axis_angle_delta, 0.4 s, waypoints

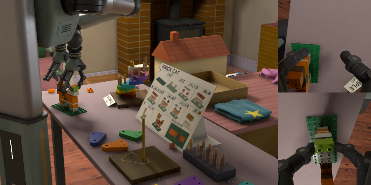R 297 41 140, -5 1 -100, -95 30 6, 25, tips 0 -22 144, 23 82 144, 0 20 146, -23 79 145. L 420 223 132, -1 -1 -100, 95 -31 -1, 53, tips 0 36 145, 23 -96 135, 0 -35 146, -23 -102 129. Base. Camera -1201 -1186 757, 82 47 -32, 50 -87 -1

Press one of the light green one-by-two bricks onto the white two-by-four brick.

right position: 0.0 0.0 -0.4; gripper: 1.0; thumb: 0.0 2.5 -1.1; index: 0.0 0.0 0.0; middle: 0.0 -3.6 -1.8; ring: 0.0 0.0 0.0
left position: 0.0 0.0 0.0; gripper: 5.4; thumb: 0.0 0.0 0.0; index: 0.0 -0.4 -0.4; middle: 0.0 0.0 0.0; ring: 0.0 0.1 0.0
base: 0.0 0.0 0.0
